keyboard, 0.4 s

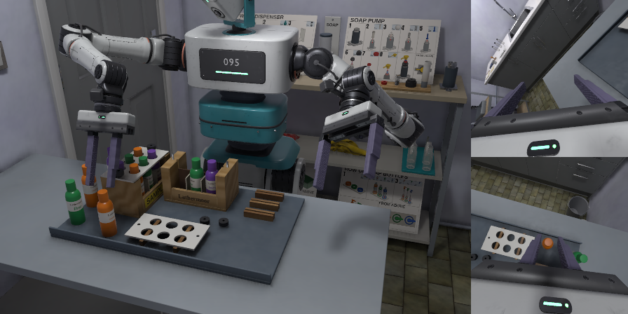R -335 541 963, -11 87 -48, -98 0 21, 42. L 216 487 862, -26 57 -78, -61 53 59, 128. Base. Camera 1541, -1 45 89, 100 2 0

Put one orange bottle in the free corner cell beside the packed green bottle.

R> d1 f27 s1 k1 x40
